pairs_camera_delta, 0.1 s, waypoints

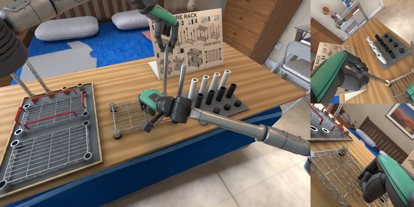R -47 22 595, -24 40 88, -60 -78 19, 0, tips 21 44 80, 17 51 125, 6 44 74, -10 40 66, -22 38 60. L 37 -199 515, 1 68 73, -94 27 -23, 6, tips 17 -35 125, 26 -61 127, 5 -50 123, -10 -43 56, -22 -42 51. Base. Head 6 39. Camera 683, -1 -68 -73

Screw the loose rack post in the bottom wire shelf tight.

R: position x=+3 y=+12 z=+12 rotation rx=-1.2 ry=+0.9 rz=-0.6 thumb thumb_x=+0 thumb_y=+0 thumb_z=+0 index index_x=+0 index_y=-2 index_z=-1 middle middle_x=+0 middle_y=+0 middle_z=+0 ring ring_x=+0 ring_y=+0 ring_z=+0 little little_x=+0 little_y=+0 little_z=+0 | L: position x=+0 y=+0 z=+2 rotation rx=-0.4 ry=-16.6 rz=-17.7 grip=+6 thumb thumb_x=+0 thumb_y=+3 thumb_z=-1 index index_x=+0 index_y=-3 index_z=-1 middle middle_x=+0 middle_y=-5 middle_z=+0 ring ring_x=+0 ring_y=+0 ring_z=+0 little little_x=+1 little_y=+1 little_z=+1 | base forward=+0 left=+0 turn_left=+0.0 | head pan=-0.6 tilt=-0.2
